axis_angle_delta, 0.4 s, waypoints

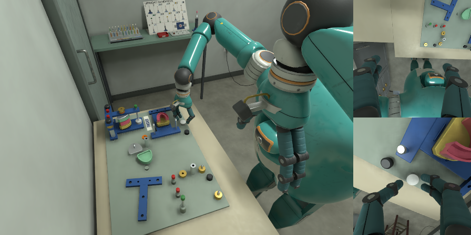R 327 -368 43, 0 0 -100, 56 -83 0, 36, tips 0 -27 145, 12 26 147, -12 26 146. L 343 146 406, 0 0 -100, 0 -100 0, 126, tips 0 75 145, 12 -74 147, -12 -74 147. Base. Camera 565 336 707, -21 -72 -66, -95 30 -2

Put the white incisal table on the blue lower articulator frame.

right position: 0.1 0.0 -1.7; rotation: -0.36 0.93 -0.07 0.1; gripper: 3.7; thumb: 0.0 0.0 0.0; index: 0.0 0.0 0.0; middle: 0.0 0.0 0.0
left position: 0.0 0.0 0.0
base: 0.0 0.0 0.0
